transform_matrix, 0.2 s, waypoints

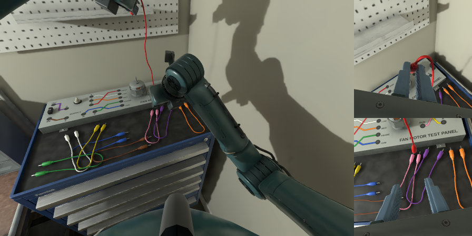R 517 47 1121, 57 30 -77, 47 -88 0, 40. L 615 123 1363, 87 -11 -48, -30 -89 -34, 11. Base. Head 0 43. Camera 112 0 1427, 73 0 -68, 0 -100 0
right matrix: 0.679 0.466 0.568 0.517 0.354 -0.885 0.303 0.047 0.644 -0.005 -0.765 1.121; gripper: 0.040
left matrix: 0.391 -0.304 0.869 0.615 -0.444 -0.889 -0.111 0.123 0.806 -0.342 -0.483 1.363; gripper: 0.011
base: 0.000 0.000 0.000
head: -0.001 0.752

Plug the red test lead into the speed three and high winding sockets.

left gripper: 0.000
